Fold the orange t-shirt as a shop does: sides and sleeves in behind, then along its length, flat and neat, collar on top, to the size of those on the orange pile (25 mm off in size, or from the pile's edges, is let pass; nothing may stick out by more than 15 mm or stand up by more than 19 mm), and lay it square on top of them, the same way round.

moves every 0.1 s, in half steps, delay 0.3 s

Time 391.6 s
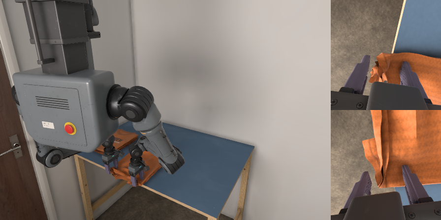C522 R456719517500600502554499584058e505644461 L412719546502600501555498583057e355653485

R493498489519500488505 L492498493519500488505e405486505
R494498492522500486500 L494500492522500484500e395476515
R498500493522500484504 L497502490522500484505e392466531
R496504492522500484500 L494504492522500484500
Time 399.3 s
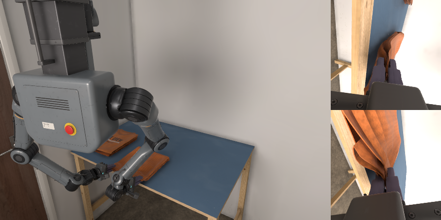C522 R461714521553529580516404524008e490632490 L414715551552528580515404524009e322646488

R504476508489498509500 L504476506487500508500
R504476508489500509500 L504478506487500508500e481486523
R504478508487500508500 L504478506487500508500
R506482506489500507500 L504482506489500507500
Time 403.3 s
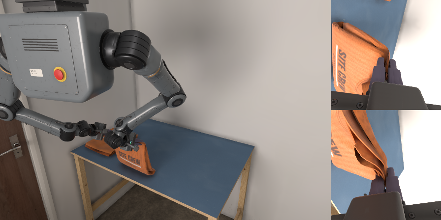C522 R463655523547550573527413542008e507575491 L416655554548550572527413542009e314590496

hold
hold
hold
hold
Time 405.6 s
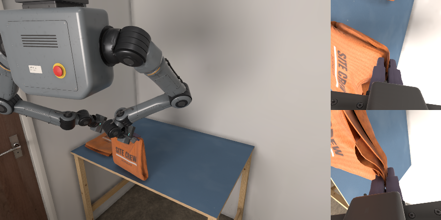C522 R460648521545562564538421549008e515576482 L415647556545562564538421549009e309584501

R475482487492504512500 L485482501490506511500
R473484486490504511500 L484482499490506511500e482474521
R470484488490506511500 L482482498490506511500
R469484487492506512500 L480484497490506511500
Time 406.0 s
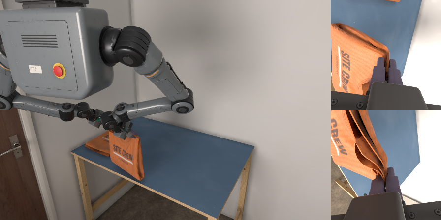C522 R455643519542570557546429553008e516581475 L413643556542570558546429553009e305580505

R467486485494506513500 L476488496489506513500
R465488484492506512500 L476488496491506514500
R463488485492506512500 L476488496492506512500
R463490485494506513500 L475490493492506512500
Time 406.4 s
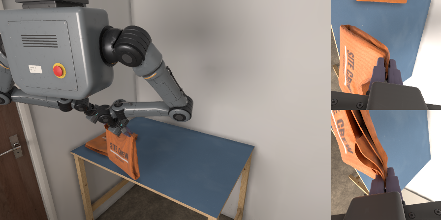C522 R448640516538578550555438556008e513587467 L408639555538578550554437556009e301575508

R463490485494506513500 L473492493491506514500e502502501
R462490483492506512500 L473494493491506514500e507508498
R463492483494506513500 L473494493494506513500e509508499
R476496490497504509500 L482496496495504509500e508508501
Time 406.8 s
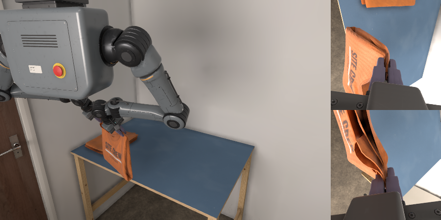C522 R440637513532584544563447557008e507592462 L403637554533584544563446557009e300573509

hold
hold
hold
hold
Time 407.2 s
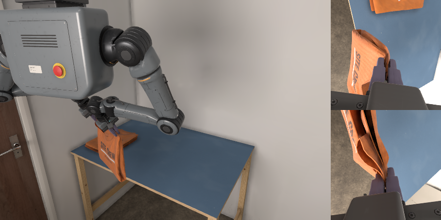C522 R434636510527588539569454556008e504595459 L398636553528588539568454557009e302575509

Le502506494
Le507524473
Le516540448
Le524548436
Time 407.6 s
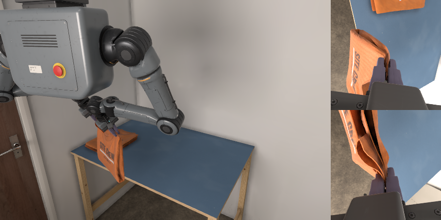C522 R434636510527588539569454556008e504595459 L398636553527588539568454557009e302575509

Le529548434
Le536548432
Le544546428
Le550542428
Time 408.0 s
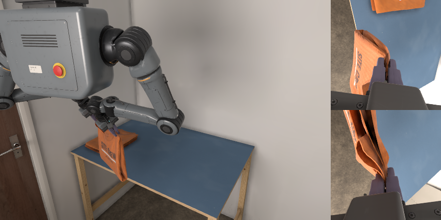C522 R434636510527588539569454556008e504595459 L398636553528588538568454557009e307585496

Le554538430
Le559534432
Le563528433
Le565522435
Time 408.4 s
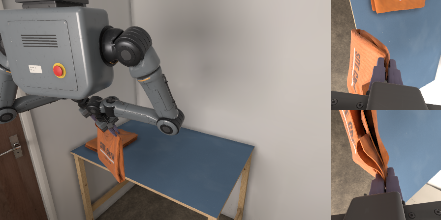C522 R434636510527588539569454556008e504595459 L398636553528588538568454557009e318594480

Le563518439
Le561512445
Le557506452
Le551502456
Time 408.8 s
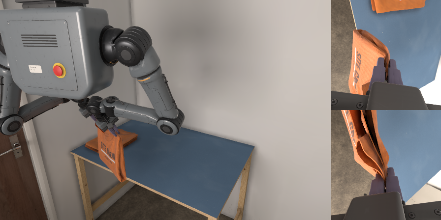C522 R434636510527588539569454556008e504595459 L398636553528588538568454557009e332600466

L499498502e548500459
Le544498464
Le538496469
Le533494471
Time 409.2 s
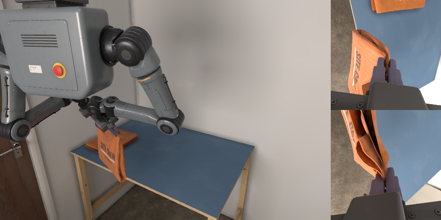C522 R434636510527588539569454556008e504595459 L398636553528588538568454557009e346600455

Le529494476
Le526494479
Le525494481
Le525494483
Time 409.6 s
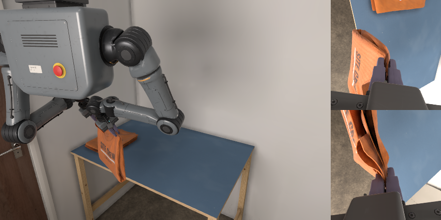C522 R434636510527588539569454556008e504595459 L398636553528588538568454557009e355599449

R485498495497502503500 L490498499498504506500
R469496487493504508500 L477496494496506511500
R457494483494504513500 L468494493495506515500
R457496483493506514500 L469496491493506514500
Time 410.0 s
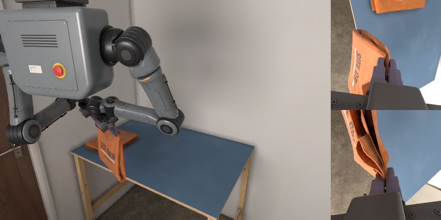C522 R434636510527588539569454556008e502595458 L398636553527588538568454557009e361598445

R459496484493508514500 L470496494493506514500
R460496482493508514500 L471496492495508515500
R459496484495506515500 L471498492495508515500
R459498484495506513500 L473498493493506514500
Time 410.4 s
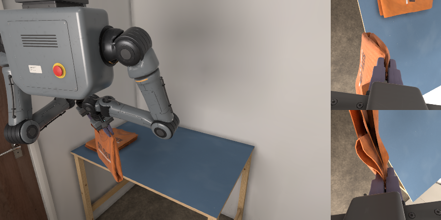C522 R425635506520592532575464556008e495599454 L392635551520592533575464555009e356599448

R459498484495508513500 L473498493493506514500
R459500484495506515500 L473498493495508513500
R461500484496506511500 L473500493496508511500
R463500485499508508500 L475500492499508508500
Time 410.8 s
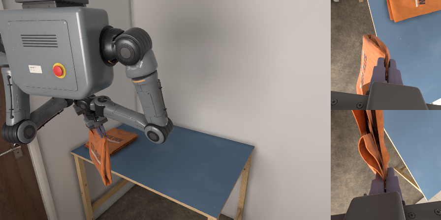C522 R416634502512595527581475553008e489601451 L385634550511596528582476552009e351600451

R464500488502508505500 L477500494502508505500
R465500486503506503500 L477502492501506503500
R467500486502506501500 L481502493502506501500
R469500487502506501500 L483500494504506501500
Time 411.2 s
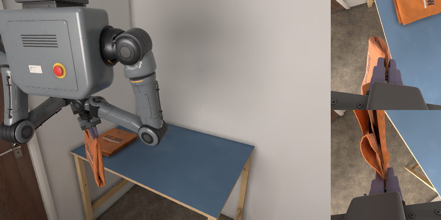C522 R407635499506597525586482548008e485601452 L380634548505597526586483547009e349599450

R472500488501506503500 L484500497504506501500
R478500490501506503500 L486500497502506501500
R484500492502506501500 L491502497502506501500
R483500494502504501500 L492502497501504503500
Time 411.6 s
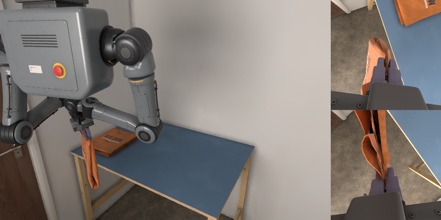C522 R400635496506596527588482544008e480601456 L375635546505596527589483543009e351598445

R485500495502504501500 L492500497501504503500
R489500496502504501500 L494500498502504501500
R492500497 L498500499
R492500497501502503500 L497500501500502500500
